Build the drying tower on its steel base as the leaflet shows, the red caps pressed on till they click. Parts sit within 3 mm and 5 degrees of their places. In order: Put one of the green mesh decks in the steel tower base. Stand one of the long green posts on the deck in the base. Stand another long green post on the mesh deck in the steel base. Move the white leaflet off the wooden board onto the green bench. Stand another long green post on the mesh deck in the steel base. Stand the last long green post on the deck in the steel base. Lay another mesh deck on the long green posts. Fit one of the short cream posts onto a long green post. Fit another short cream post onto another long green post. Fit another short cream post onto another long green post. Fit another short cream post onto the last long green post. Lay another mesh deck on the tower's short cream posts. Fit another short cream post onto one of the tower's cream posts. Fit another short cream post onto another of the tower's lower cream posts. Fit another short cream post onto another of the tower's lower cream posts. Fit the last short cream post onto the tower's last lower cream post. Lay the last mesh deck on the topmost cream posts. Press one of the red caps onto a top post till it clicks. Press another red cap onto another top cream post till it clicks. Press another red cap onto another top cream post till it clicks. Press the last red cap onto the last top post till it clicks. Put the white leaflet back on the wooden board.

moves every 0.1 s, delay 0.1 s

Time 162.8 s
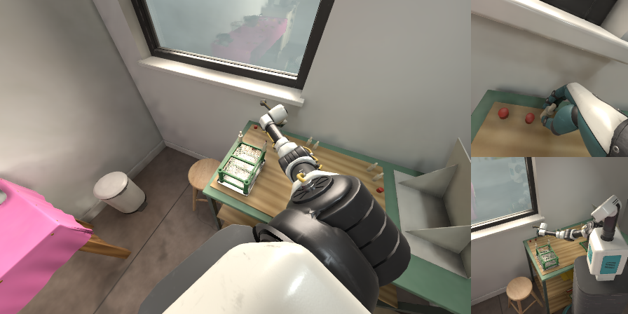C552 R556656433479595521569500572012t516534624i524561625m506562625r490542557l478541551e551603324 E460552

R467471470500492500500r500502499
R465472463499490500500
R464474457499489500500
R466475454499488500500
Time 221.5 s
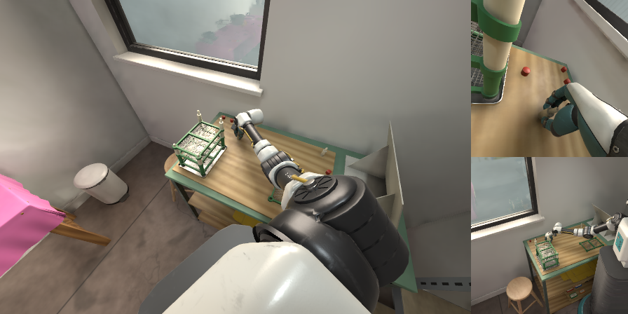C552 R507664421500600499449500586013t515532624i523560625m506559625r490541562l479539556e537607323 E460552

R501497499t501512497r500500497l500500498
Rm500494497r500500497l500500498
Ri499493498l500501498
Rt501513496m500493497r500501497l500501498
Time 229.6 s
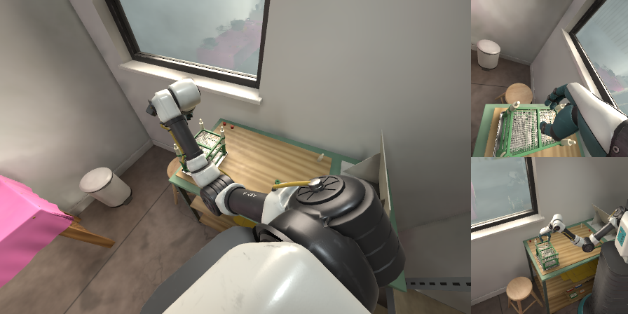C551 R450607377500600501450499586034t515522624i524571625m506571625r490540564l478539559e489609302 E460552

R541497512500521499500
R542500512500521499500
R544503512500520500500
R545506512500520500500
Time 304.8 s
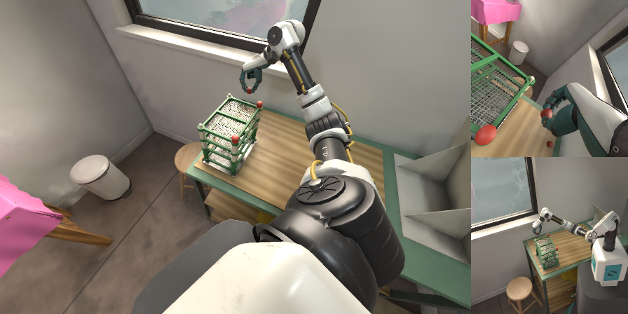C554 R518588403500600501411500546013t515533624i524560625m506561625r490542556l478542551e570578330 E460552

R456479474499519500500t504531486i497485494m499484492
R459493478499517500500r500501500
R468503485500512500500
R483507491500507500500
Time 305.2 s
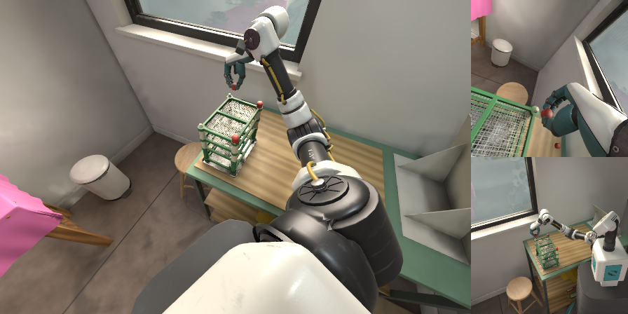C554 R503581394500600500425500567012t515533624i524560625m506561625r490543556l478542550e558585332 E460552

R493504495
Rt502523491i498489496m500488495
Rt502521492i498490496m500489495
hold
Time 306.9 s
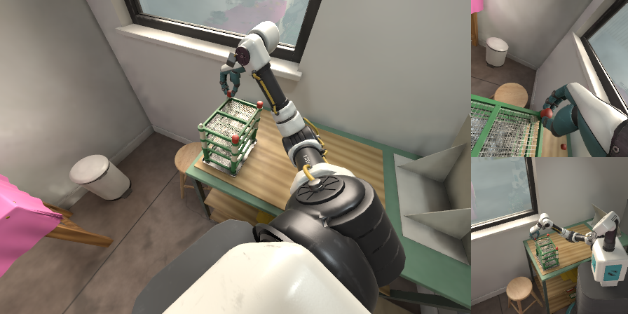C554 R500587393499600501428499570013t515533624i524560625m506561625r490543556l478542550e556591329 E460552

R500505499t503524491i498488496m499487494
R500507499t504527489i497487495m499485493
R500509499t504530487i497485495m499484493
R500511499i497485494
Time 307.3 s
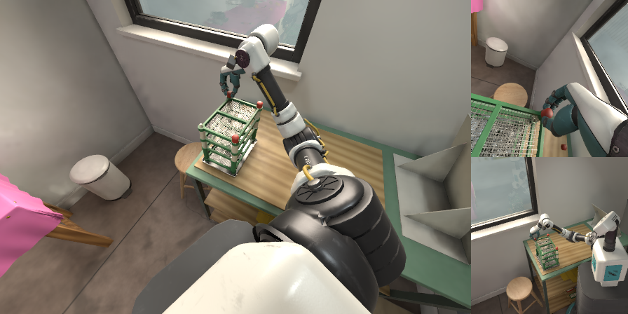C554 R499588393498600502428498570012t515533624i524560625m506561625r490543556l478542550e557591329 E460552

R500513499m499484493
R500513499t504530486m499485493
R499499500500500500500
R500498500499500499500
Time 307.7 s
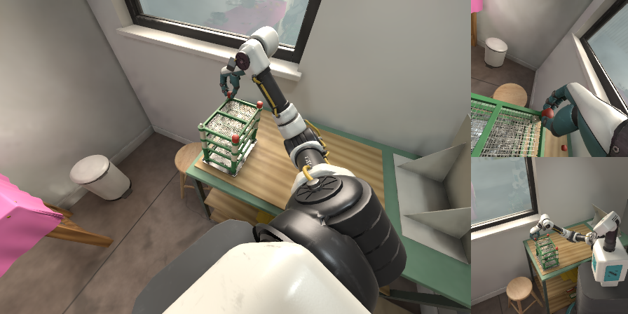C554 R499589394498600502428497569011t516533623i523559624m505561624r490543556l478542550e558592329 E460552

hold
hold
hold
hold
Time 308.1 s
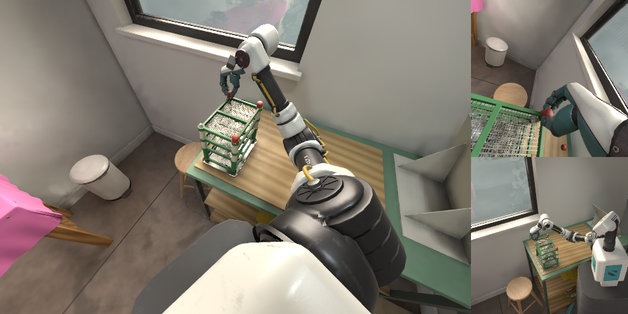C554 R499588393499600502428498569012t516533624i524559625m505560624r490543556l478542550e557592329 E460552

R500499499t502526490i498487496m500487495
R500498499t501511496i499495498m500495498
Rt500499500i500501500m500501500
R500497498
R501490499t500498500i500502500m500502500
R503482502499501500500t500497500i500504500m500504500
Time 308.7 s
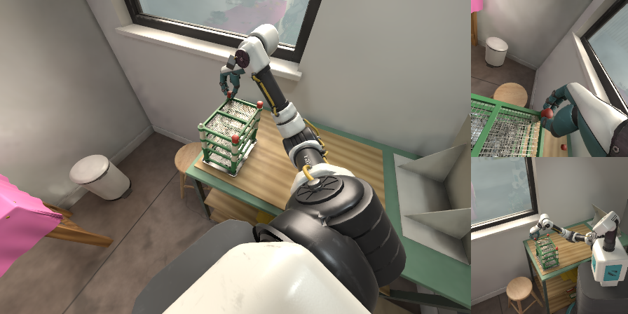C554 R499588393499600501428498569016t516531624i524561625m505562624r490543556l478542550e557591329 E460552

R512482511499504501500t500491500i500510500m500510500r500498503l500498503
R522489520498508502500t499490500i500511500m501508501r500497504l500499503
R531503530497512503500t499494500i500507500r500498506l501498506
R534516535496514504500i500502500l500499503
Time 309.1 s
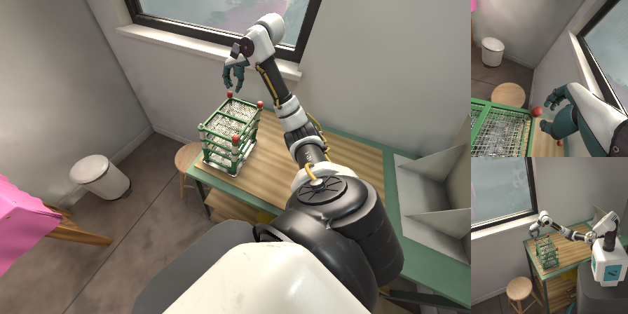C554 R504583397498600500432499573031t516524624i524570625m505570625r490541558l478541553e558587331 E460552

R531530534496515504500t500501500r500500503l501498503
R526539531497515504500r500500502l501499503
R522545528498515504500r500500502
R521547526498515504500r500500502
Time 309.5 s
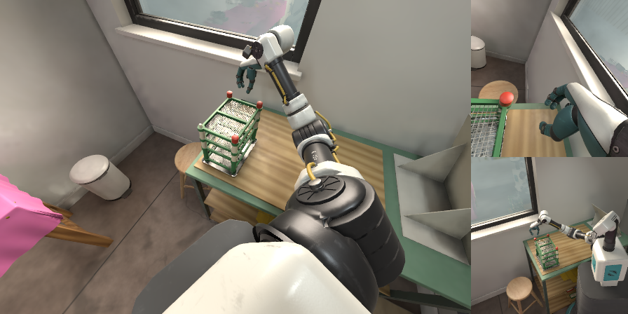C554 R516594411491599495448500585035t515522624i524572625m506571625r490540563l479539557e562586330 E460552

R523547526498516505500r500500502l500500501
R524546526498517505500l500500501
R526543527499517505500
R527542528499517506500
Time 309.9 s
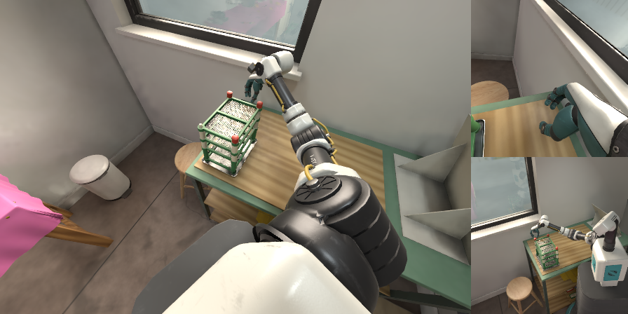C554 R525613422483598494468501595034t515522624i524572625m506571625r490540565l479539559e562589328 E460552

R529538529499518506500
R529535527499518506500
R522527520500513504500
R515520513501509502500
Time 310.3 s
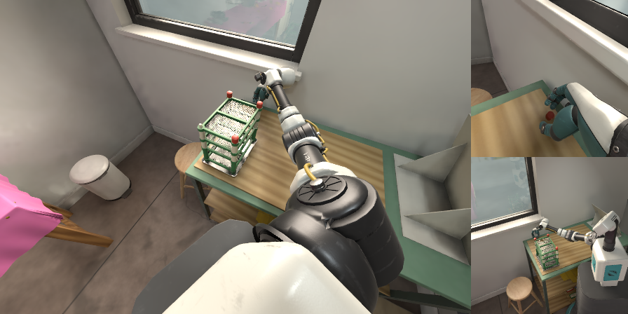C554 R537629434473596496491502600034t515522624i524572625m506571625r490540566l479539559e554588331 E460552

R506510505501504501500
R502503500
hold
hold
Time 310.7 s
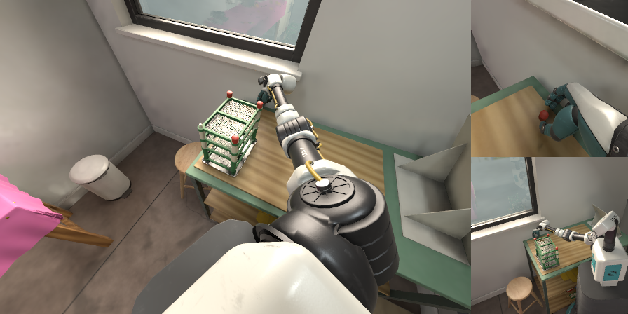C554 R541635438470596498499501600034t515522624i524572625m506571625r490540566l479539559e549585334 E460552

hold
hold
R499497496
hold
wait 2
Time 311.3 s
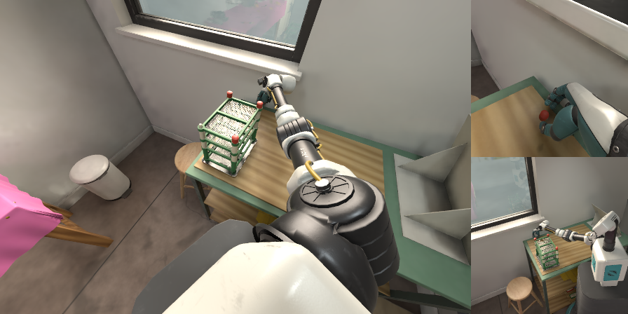C554 R541635438471596499499501600034t515522624i524572625m506571625r490540566l479539559e550586333 E460552

R498506498t500503500i500497500m500497500
R497513499t500506499i500498500m500497499
R497513498501500501500t500503500i500497500m500496500
R499506498t500503500i500497500m500495500
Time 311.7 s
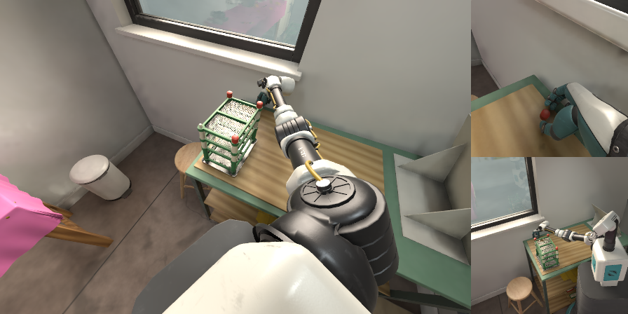C554 R540638438471596499499501600030t515524624i524570625m506569625r490540566l479539559e547585334 E460552

Ri500497501
R500498497t499502500i500497500m500495500
Rt499503500i500496500m500495500
Ri500494500m500495500
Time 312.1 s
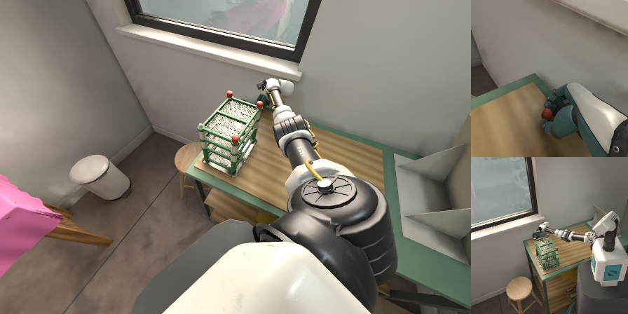C554 R540640439470595499499500600023t515527624i524567626m506564625r490540566l479539559e547585335 E460552

Rt500503500m500495500
Rt500503501i500495500m500495500
Rt500499501i500494500m501500500
Rt501509498i499495499m500496498
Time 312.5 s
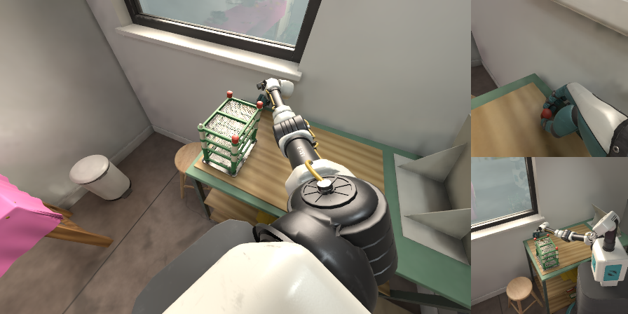C554 R540640439470595500499500600017t515529624i524561626m506560626r490540566l479539559e547585335 E460552

Rt503522492i498490496m500490495r500500497l500501498
Rt504534485i497486493m499485492l501500497
R499496497i497485493r500500497
R496487495500499500500i496482493m498483491r500500497l501501498
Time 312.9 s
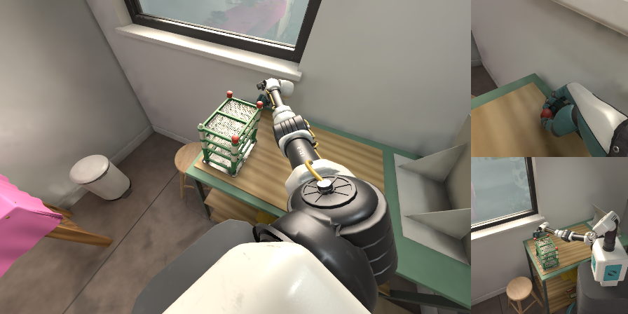C554 R540640439470595499499500600013t515532624i524560625m507559625r490540564l479539558e547585335 E460552

R491477492500497499500m498482491l501500498
R482466486500492499500t503529487r500500497l500500498
R472460482500487499500i498479492r500500497l500500498
R465456480500484500500m504487493l500500498
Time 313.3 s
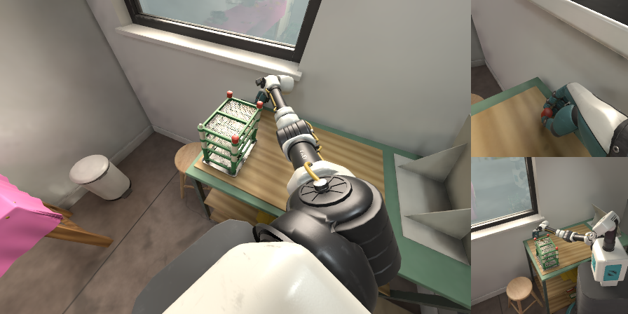C554 R536633436471596498494500600010t516534623i522562626m501555624r490540561l479539555e551588332 E460552

R462453480500483500500i497478491m504489494r500501497l500501498
R463452481500484500500t502527488i493476490m503492497l500501498
R464451482500484500500
R466450481500485500500
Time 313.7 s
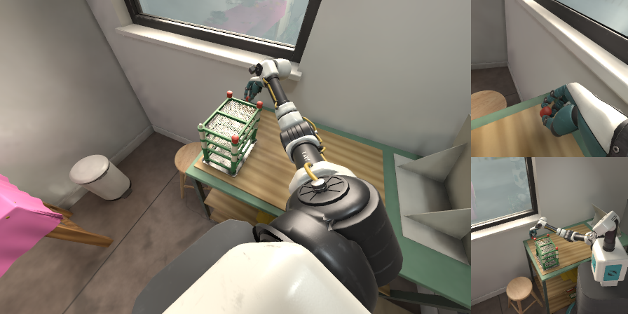C554 R522616429473596492472500596006t515536623i530560626m504552623r490541557l479540552e553588332 E460552

R468449480500485499500t505527488m501489494r500501499l500501499
R469449477500485499500
R471451473500484500500i488478490
R472455466500485500500t506526488i489484494m498488493r499502499
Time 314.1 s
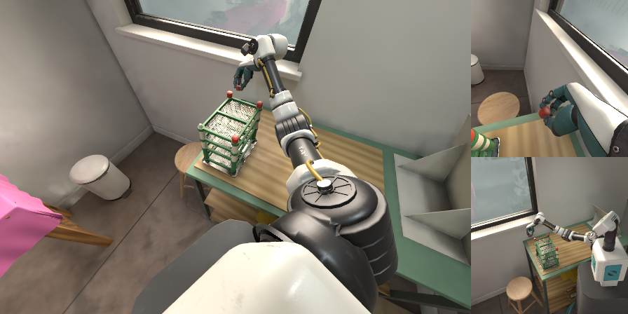C554 R509597422477596488453500588004t512537622i532559626m507553624r490542556l478541551e548584335 E460552

R475460460500486500500
R476468453500486500500i497477491m499492495
R477475449500486500500t506526489i494475491m500493497
R478484446500488499500
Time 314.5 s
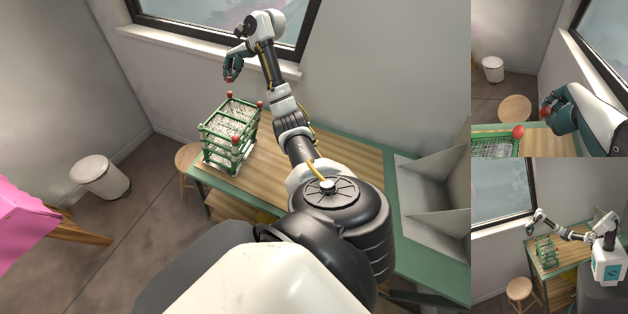C554 R499581406480597484436499577000t510541621i528563627m505546620r490543556l478542551e547582336 E460552

R477489444500489500500i491474490m499493496
R477494442499489500500
R478497442499489500500
R478501442499490500500
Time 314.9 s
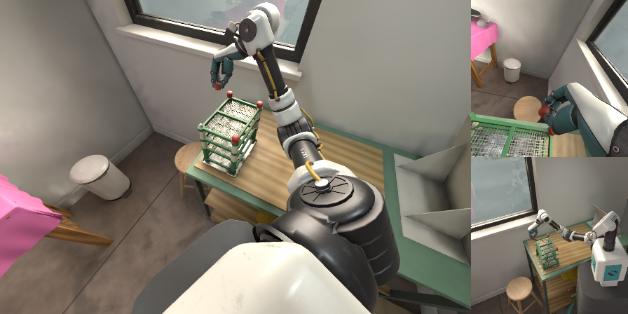C554 R490577385484597482425500566000t513540622i528565628m507545621r490543556l478542551e551586333 E460552

R478504442500490500500t502524489
R477507443500490500500
R478509447499491500500
R482511456499493500500
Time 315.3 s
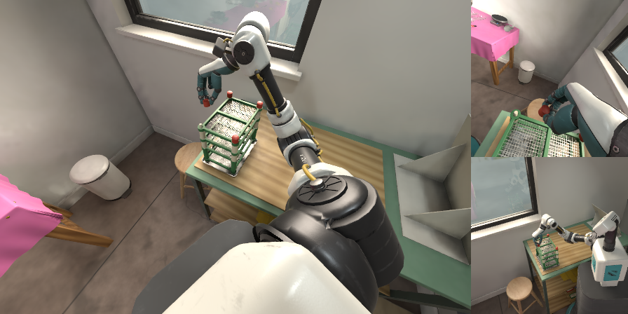C554 R481578362487597481416499555000t515539623i527565628m506544621r490543556l478542551e551592330 E460552

R488510470t500524489i493473490
R493506483
Rt497517493i495477492m499499499
R499499498t496515494
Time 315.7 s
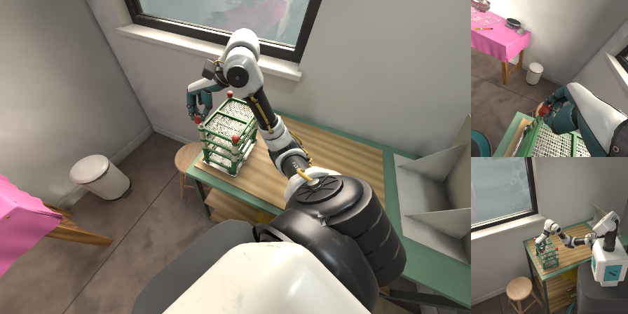C554 R476582349488597480413500550001t515539623i525566628m506544621r490543556l478542551e546600326 E460552

Rt496515494i496477492
Rt502518493i495481494
Rt507517494
hold
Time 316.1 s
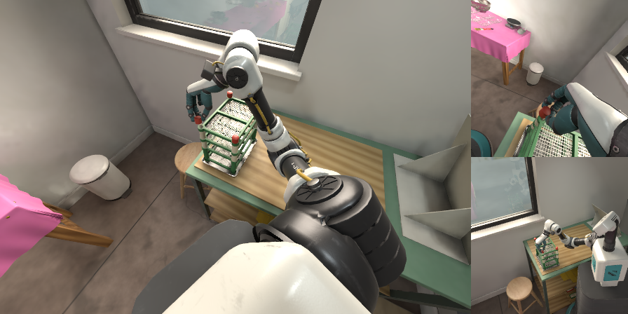C554 R476583349488597479413500550000t509540622i528562627m505545621r490543556l478542551e545600325 E460552

R499499499
hold
hold
hold
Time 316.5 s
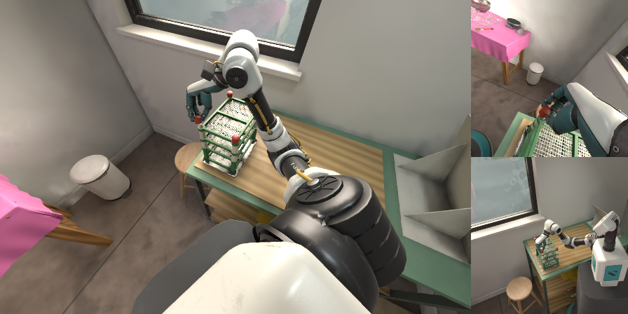C554 R476583349488597479413500550000t509541622i528563627m506546621r490543556l478542551e545600325 E460552

R500499499
R502501500501500501500
R504502501502500501500
R504502500503499501500t508515494m500498499
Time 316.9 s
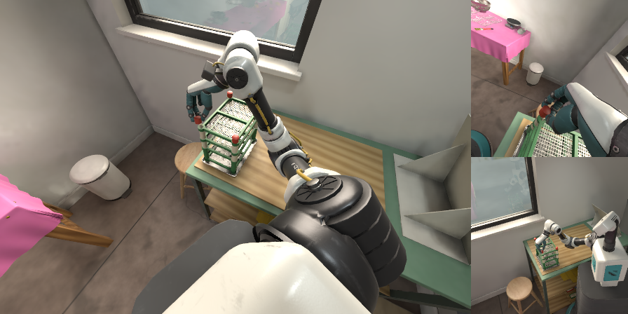C554 R476583350488597479413500550000t509541622i529563628m506545621r490543556l478542551e547600325 E460552

R502503499
R500504499501500500500
R499504499
R499505499i493481493
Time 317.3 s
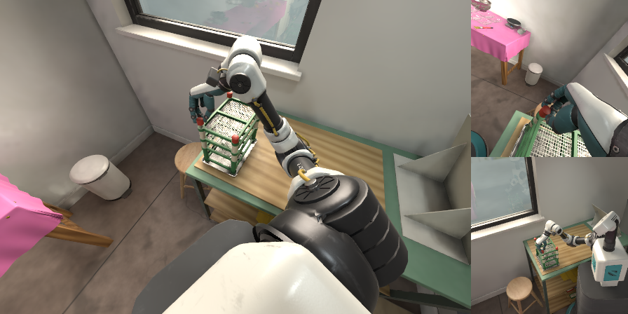C554 R477585350487598482413498549000t510541622i529563628m506545622r490543556l478542551e552600324 E460552

R499505498
R499504498
R499504498t507514495m500498498
R499505499t509515494
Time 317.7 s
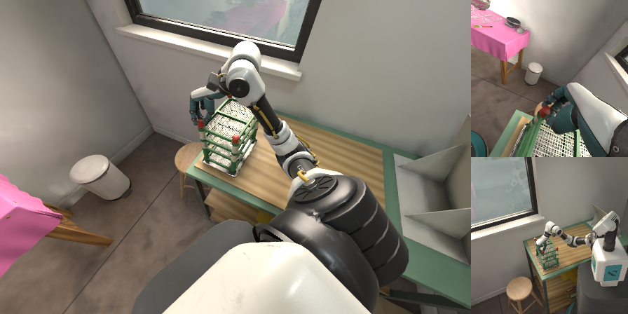C554 R477588350487598482413498549000t510541622i528564627m506545621r490543556l478542551e553601323 E460552

R500507499t508518493i493478493m500497498
R500508498t508521491i493476492m499495497
R500509498t508524489i492475491m499494496
R499511499t505523489
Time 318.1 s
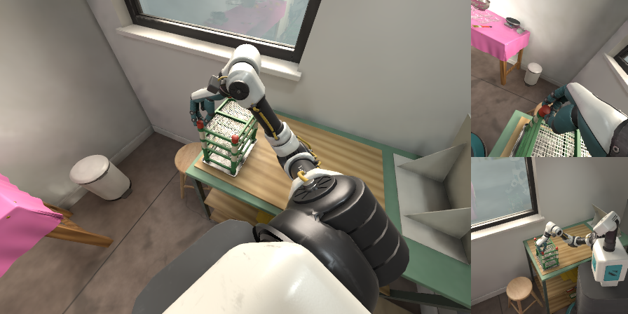C554 R477589351486598483413497549000t512541622i529564628m506545621r490543556l478542551e554601323 E460552

R499512499t505525489i491474490m500492495
R499513499i492472490
R499499500500500500500t506528486
R498499500499500499500
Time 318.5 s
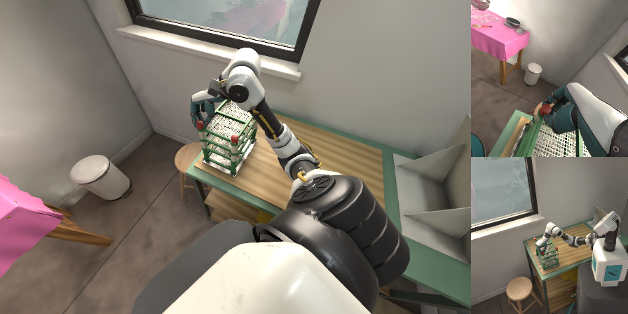C554 R477590351486598483413496549000t513540623i527565628m505545621r490543556l478542551e554602322 E460552

R498501500
hold
hold
hold
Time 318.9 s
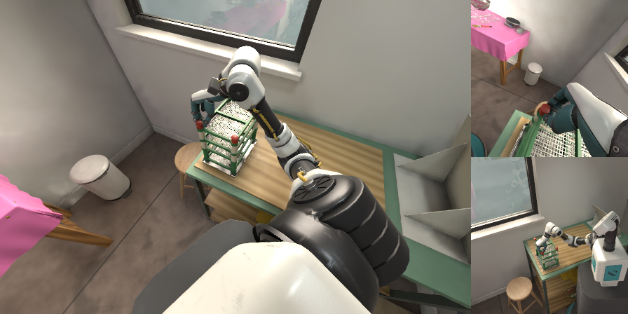C554 R477590351486597482413496549000t515540623i518564628m505544621r490543556l478542551e554602322 E460552

Rt502529486
R499500498t501523490i502473491m500494497
Rt500509497i502490498m500498499
R499499498t500499500i497501500m500501500
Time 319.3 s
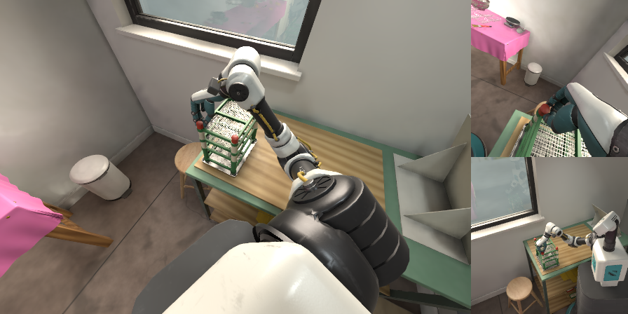C554 R477590351486597483413497549000t514540623i525563628m504544621r490543556l478542551e554602322 E460552

Rt501497500i492504500m501504501
R499499498t501495500i495505499m500505500
Rt500485501i499509498m501516503r500499502l500499501
R499497498500500499500t500485501i501509497m501525504r500498506l501498505
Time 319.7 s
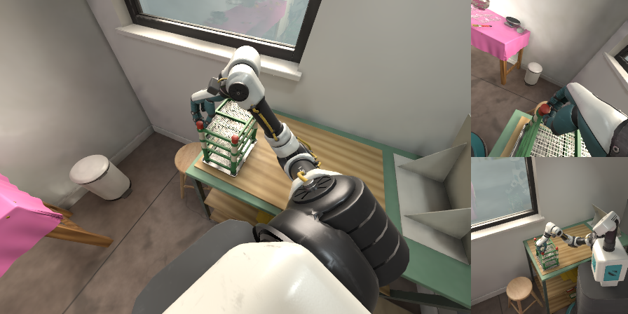C554 R477590350487597482413497549007t515536623i518568628m505547620r490543556l478542551e554602322 E460552

R499487498t500485501i503506498m502525504r500498504l500499504
R499477498t501490500i502501499m502527503r500498507l500499503
R498471499t501495500i503498500m501511501l501498503
R499473499t501500500i503498500m500500501r500499505
